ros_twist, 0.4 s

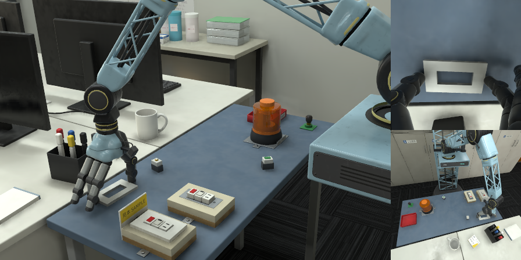R 740 266 23, 0 2 -100, 0 100 2, 115, tips 0 -72 176, 30 111 167, 0 66 179, -30 112 167. Camera -152 989 685, 57 -71 -40, -79 -62 -4

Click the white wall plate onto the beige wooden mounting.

twist: {linear: {x: 0.001, y: 0.000, z: 0.056}, angular: {x: 0.00, y: 0.00, z: 0.00}}
gripper: {position: 0.100}
thumb: {thumb_x: 0.000, thumb_y: 0.003, thumb_z: -0.001}
index: {index_x: 0.000, index_y: -0.024, index_z: 0.014}
middle: {middle_x: 0.000, middle_y: -0.006, middle_z: -0.003}
ring: {ring_x: 0.000, ring_y: -0.013, ring_z: 0.007}
